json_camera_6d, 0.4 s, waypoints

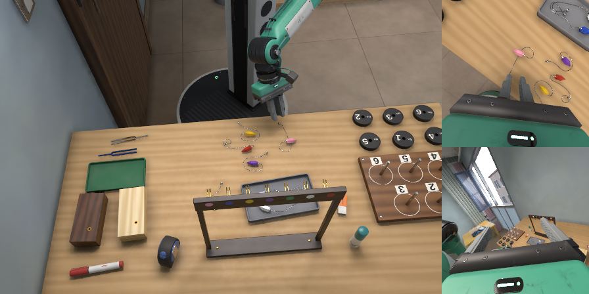R -271 -467 727, 79 53 -31, -60 77 -21, 110. L 175 -100 1145, 26 80 54, -85 46 -26, 18. Camera 1770, -5 -54 -84
{"right": {"position": [-0.271, -0.467, 0.727], "rotation": [-0.129, -0.348, -0.928, -0.600, 0.773, -0.207], "gripper": 0.110}, "left": {"position": [0.175, -0.100, 1.145], "rotation": [0.459, 0.391, -0.798, -0.848, 0.460, -0.263], "gripper": 0.018}}

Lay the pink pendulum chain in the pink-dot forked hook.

{"right": {"position": [-0.270, -0.467, 0.727], "rotation": [-0.129, -0.350, -0.928, -0.600, 0.773, -0.208], "gripper": 0.110}, "left": {"position": [0.175, -0.108, 1.156], "rotation": [0.480, 0.387, -0.787, -0.834, 0.479, -0.273], "gripper": 0.018}}
